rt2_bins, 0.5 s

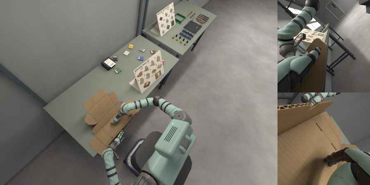R 489 -21 792, 15 0 -99, 10 99 2, 81, tips 12 -11 102, 18 90 104, 3 91 105. L 356 96 792, 10 -35 -93, -23 90 -36, 24, tips 47 -87 62, 22 -121 81, 8 -127 87. Base. Camera 203 233 2045, 22 -44 -87, -78 -61 11

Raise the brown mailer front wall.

0 128 128 128 128 128 128 23 129 126 128 128 128 128 128 127 129 154 133 119 164 136 136 171 128 128 128 128 128 128 127 128 127 128 128 128
